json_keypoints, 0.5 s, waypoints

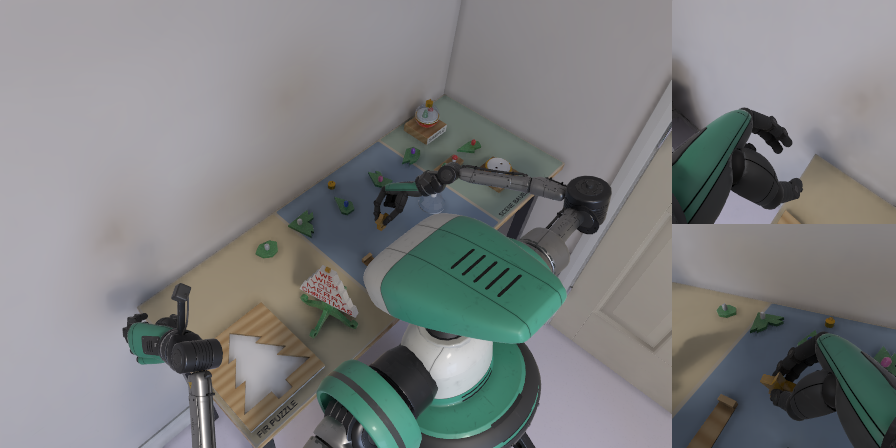R 472 -271 77, -8 60 -79, 99 13 0, 7, tips 16 36 124, 23 58 125, 6 57 126, -10 40 59, -21 39 54. L 481 369 283, 58 -41 -70, -58 -81 0, 40, tips 15 -19 124, 24 -74 125, 7 -74 125, -10 -40 66, -21 -39 60. Base. Camera -139 472 1235, 46 -43 -78, -68 -73 0
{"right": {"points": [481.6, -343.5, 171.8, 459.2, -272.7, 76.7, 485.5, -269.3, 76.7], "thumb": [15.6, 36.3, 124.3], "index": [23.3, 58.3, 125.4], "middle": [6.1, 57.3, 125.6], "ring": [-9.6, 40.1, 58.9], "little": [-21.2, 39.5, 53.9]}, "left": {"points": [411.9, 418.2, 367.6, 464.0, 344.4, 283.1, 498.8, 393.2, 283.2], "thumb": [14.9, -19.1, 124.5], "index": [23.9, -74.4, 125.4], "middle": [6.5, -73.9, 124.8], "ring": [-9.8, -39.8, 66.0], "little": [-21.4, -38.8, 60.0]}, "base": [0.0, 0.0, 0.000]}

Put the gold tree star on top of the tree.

{"right": {"points": [495.7, -269.8, 224.4, 450.7, -210.7, 129.6, 468.1, -200.9, 129.6], "thumb": [17.3, 56.5, 117.0], "index": [21.6, 48.3, 121.8], "middle": [5.3, 45.8, 120.0], "ring": [-10.1, 41.5, 56.6], "little": [-21.3, 40.8, 51.6]}, "left": {"points": [412.4, 418.5, 367.1, 464.5, 344.9, 282.6, 499.1, 393.4, 282.6], "thumb": [15.2, -19.4, 124.6], "index": [23.5, -74.6, 125.1], "middle": [6.6, -73.6, 124.8], "ring": [-9.8, -39.8, 65.7], "little": [-21.1, -38.8, 60.0]}, "base": [0.2, 0.0, 0.000]}
